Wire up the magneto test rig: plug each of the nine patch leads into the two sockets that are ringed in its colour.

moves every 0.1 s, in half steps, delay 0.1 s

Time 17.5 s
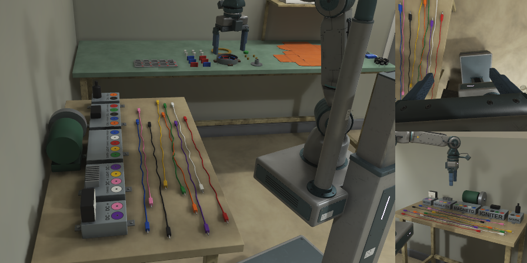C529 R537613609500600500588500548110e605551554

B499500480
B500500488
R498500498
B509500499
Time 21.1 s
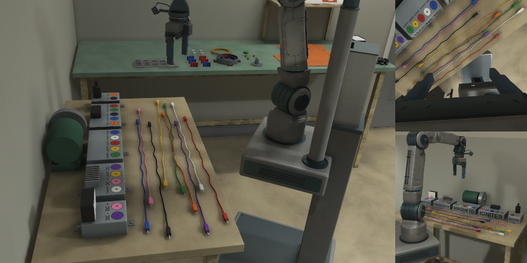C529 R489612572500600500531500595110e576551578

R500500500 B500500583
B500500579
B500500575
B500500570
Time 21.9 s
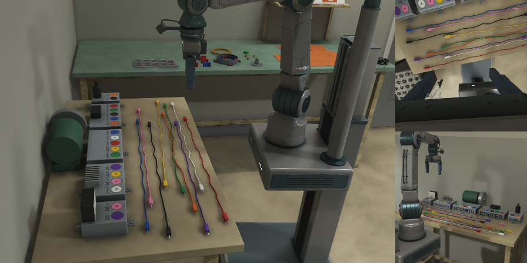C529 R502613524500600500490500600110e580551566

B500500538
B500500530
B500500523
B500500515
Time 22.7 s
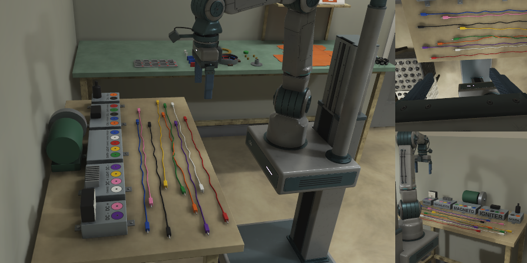C529 R509613512500600500478500597110e581551563

hold
R492506514504492499460
R481514528507484495460
R466528553510476492460
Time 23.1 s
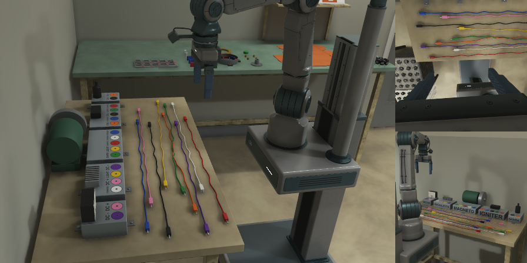C529 R507614515501600502473498596074e580551562

R452538573514470491460
R443546589516468490460
R440548592516468490483
R442548592516466490500
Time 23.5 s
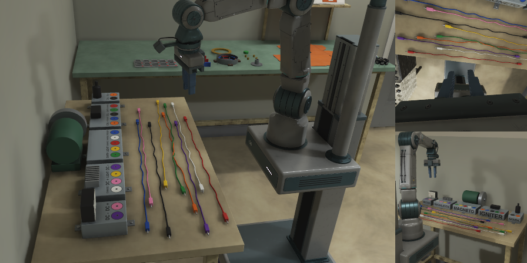C529 R497623531507599513452492587019e573553558

R442548592514466491500
R440548592514466491500
R440548592516466490500
R440546592516466492500
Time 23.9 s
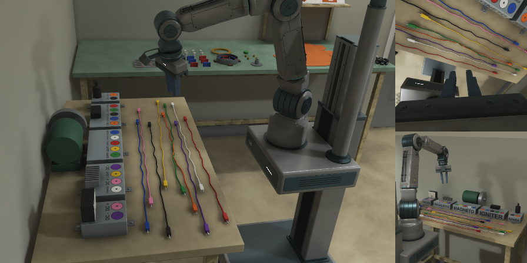C529 R484633551509596525432488572019e563557554

R440546592516466492500
R441546594516466492500e444528487
R440548592516466490500e443530489
R440548592514468491500e443532495
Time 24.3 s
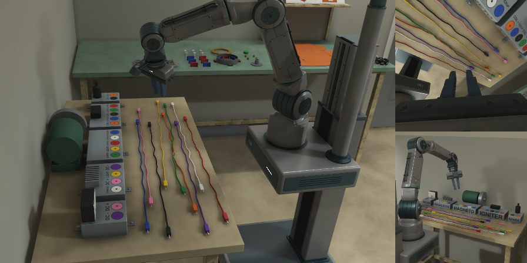C529 R472643570508592537416487552019e551563552

R441548594514468493500
R440548592514466493500
R441548590516466492500
R443554589516466490500
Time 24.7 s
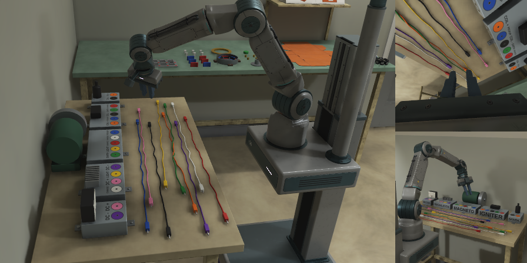C529 R460653589504588548405488530019e539570553

R446562586516466490500
R457576573514466493500
R468586559514466493500
R482584539514466493500
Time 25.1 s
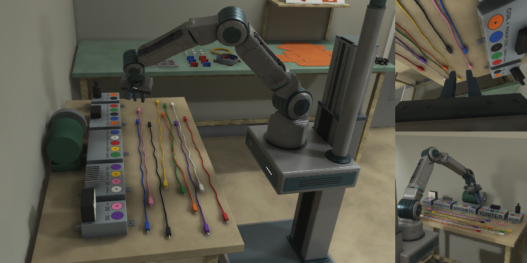C529 R451668605498582557400494505019e528578555

R489572523514466493500
R495550510512472493500
R498532505509480495500
R499514503505488496500
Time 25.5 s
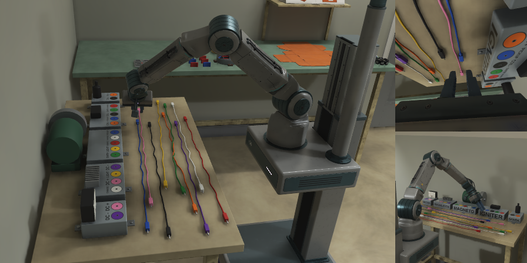C529 R449679608490577563401500485019e524583552

hold
hold
R500500500
R501502502
R499516509501502502500
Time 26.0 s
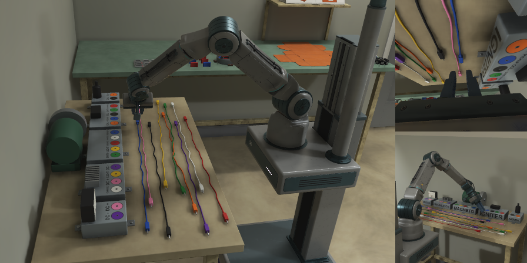C529 R449680608489577563402500483019e524583552

R496530518e482520496
R493548528e474530499
R495556532498500501500e470536505
R496550529e474532510
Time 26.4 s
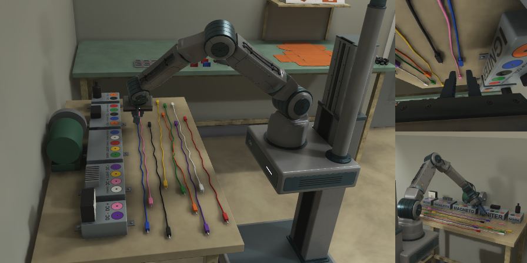C529 R448687613489576564401500484019e519589552

R494536525e480524509
R496524518e486518507
R499518513e489512506
R498510507e493508505
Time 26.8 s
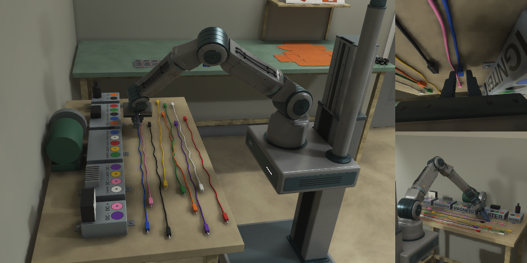C529 R447694617489577563401500484019e516593554

R499506503e496506501
R501508502e497506499
R501510502e497506499
Re496504501
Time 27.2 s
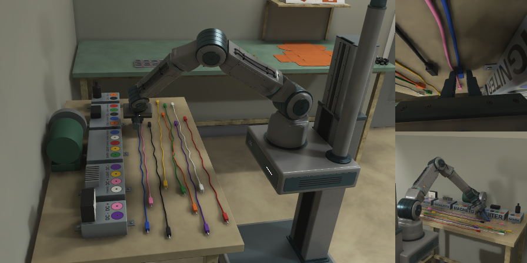C529 R447695618489577563401499484019e515594554

R501508502500500500481
hold
hold
hold
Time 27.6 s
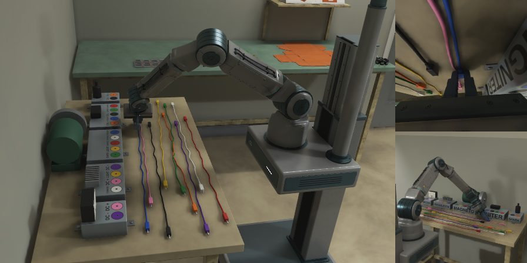C529 R448695618489576564401499484011e515594554

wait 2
R499502498493504505500
R500492494486510509500
R501476485480518514500
R503460480475522518500
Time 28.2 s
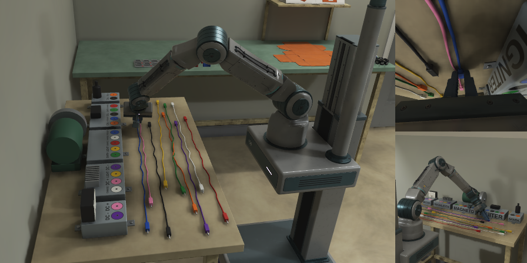C529 R448693617489581558401493491011e517590557

R504450477471522519500
R505446479471524519500
R505446479473524519500
R505446479473524519500
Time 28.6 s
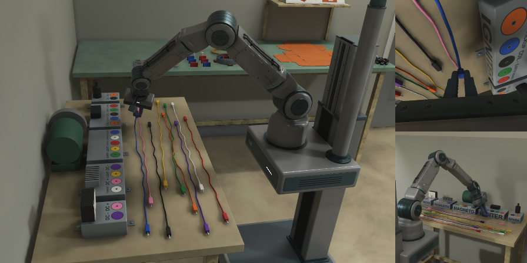C529 R448682612485589543403479510011e525579565

R504446482473522519500
R504446482471522519500
R504446482471524519500
R501446480473524519500
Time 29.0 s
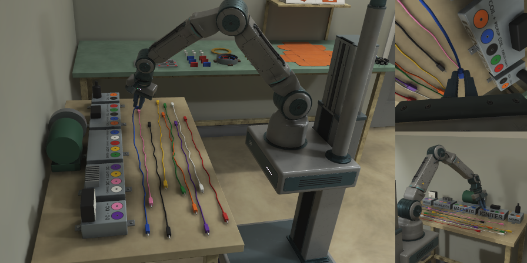C529 R449671608479594528410470531011e534570571

R500448477473522519500
R497452474473522519500
R492456467471524519500
R487462460471524519500
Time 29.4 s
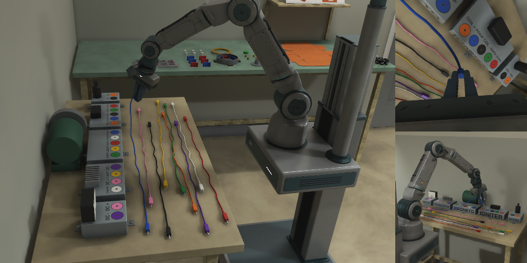C529 R449661603469594513421467552011e542564575

R483472455473522519500
R480480452473522519500
R477488449473524519500
R476494447473524520500
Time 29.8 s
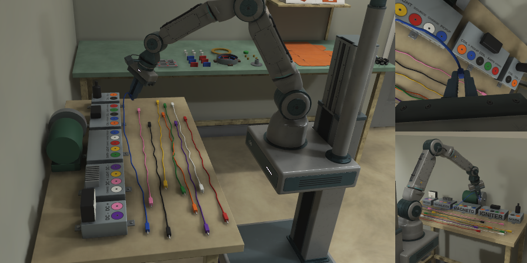C529 R445656593458591501436470570011e545562576

R474500448473522520500
R475504450471522519500
R473510455471522519500
R475520454471522519500
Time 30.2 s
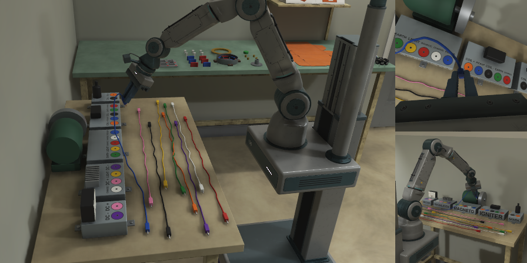C529 R439657582445583492452477585011e546562578

R474532458473522520500
R477542468473522519500
R484544480476520517500
R490540489478518515500
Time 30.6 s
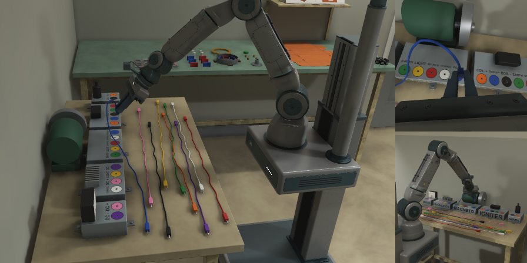C529 R435665575433573487469489594011e541566590

R492534495480516514500
R492530495481514513500
R492526495485512512500
R493518494
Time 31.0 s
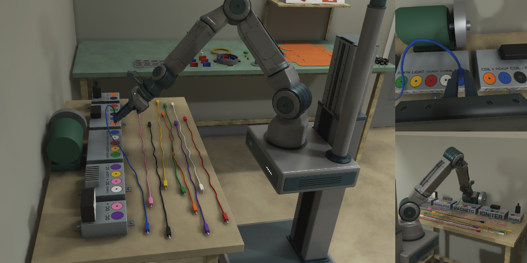C529 R433672575426566486480499598011e537577614

R497512497497502503500
hold
hold
hold
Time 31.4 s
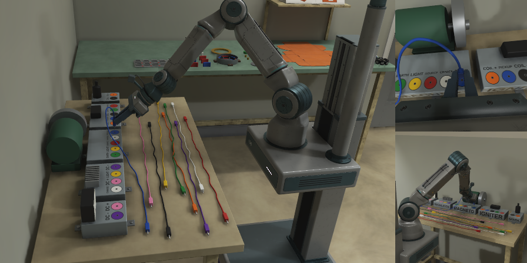C529 R433674575425564486481500598011e536579617

hold
R499504498
R499508498
R499512498
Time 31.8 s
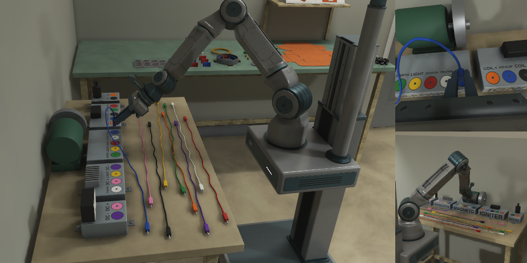C529 R433674574425564486481500598011e536580617

R500512500
R500512500
R500512500
R500512500
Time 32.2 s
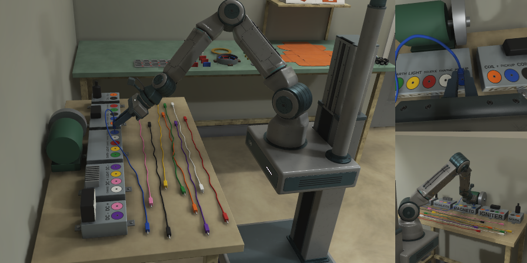C529 R433677574425564486481500598011e534582618

R500512500
R500512500
R500514500
R500514500
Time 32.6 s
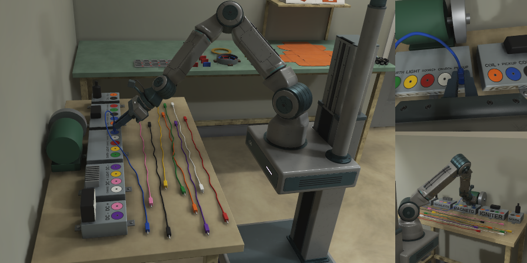C529 R433679574425564486481500598011e533584619

R500514500
R500516500499498498500
R500520500
R500522500
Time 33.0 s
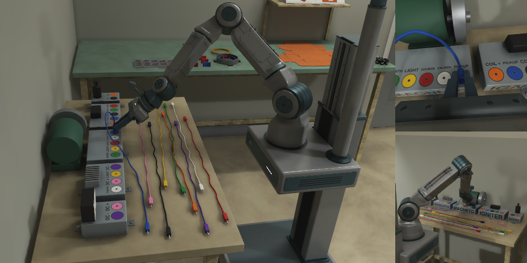C529 R433680574424564485480500598011e533586621

R499522498
R499526498
R499532498
R499536498
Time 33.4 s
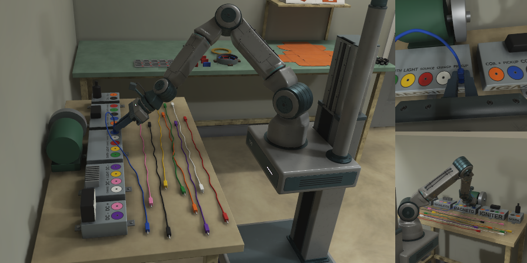C529 R433681575423562485481499598011e532587622

R499504498500500496500
hold
R499502498
hold
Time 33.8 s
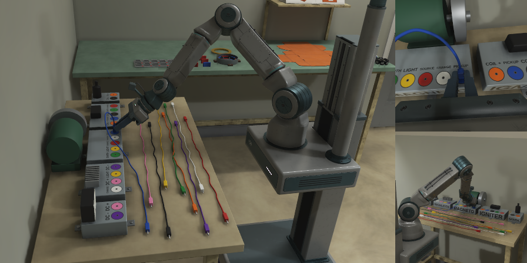C529 R433681574424563485481499598011e532586621

hold
hold
R501498497499500496500
R501496497
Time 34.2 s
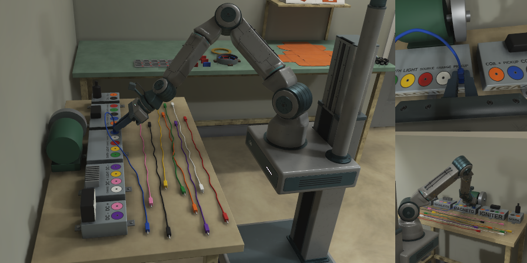C529 R433681575424564485481500598011e533585620

R501494497
hold
hold
R502498499500500500500
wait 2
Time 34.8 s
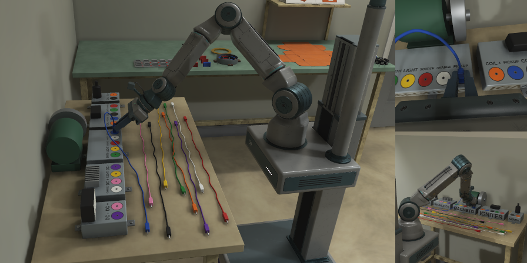C529 R433681574425565486481500598011e532585619

hold
R500500500
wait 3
R500500500500500500510
R500500500500500500508
hold
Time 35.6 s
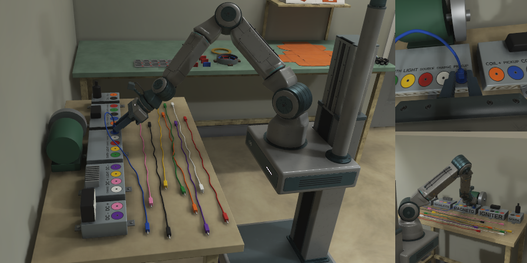C529 R433681574425564485481500598019e532585619

hold
R503496501499502498500
R513488501495504493500
R527474503491508486500
R545458507486516480500
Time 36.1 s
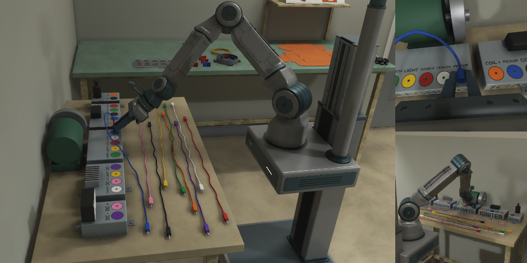C529 R434679575427567485483503598019e535580616

R554446508485518476500
R545446507486516480500
R529452504488512485500
R522460501491510488500
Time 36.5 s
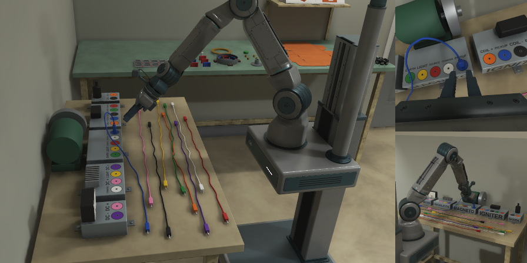C529 R444669576436575486495514599019e545564593

R522460501491510488500
R526460484490512484500e532478426
R532462459487518477500e534482436
R534470430484520474500e528486436
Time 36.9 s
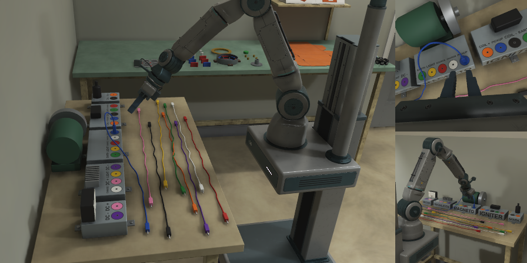C529 R448661574442580485504522598019e552559577

R530484414481522473500e514494439
R524498404481522473500e501502446
R521502401481524471500
R522504398481522471500
